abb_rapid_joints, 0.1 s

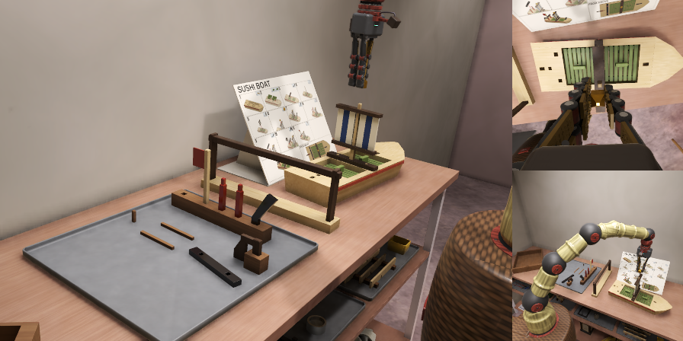R joints 45 34 15 58 0 74 -31, 546 -517 308, -1 1 -100, -25 -97 -1, 19. Torso joints 253. Camera 133 919 562, 42 -84 -35, -88 -47 8
MoveAbsJ [45.2,33.6,14.7,58.2,0.2,74.0,-30.8], vmax, fine, tool0;
g_MoveTo 18.7;
Set_torso [253.1];

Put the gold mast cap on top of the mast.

MoveAbsJ [45.4,34.1,15.9,59.0,-0.1,71.2,-31.1], vmax, fine, tool0;
g_MoveTo 0.0;
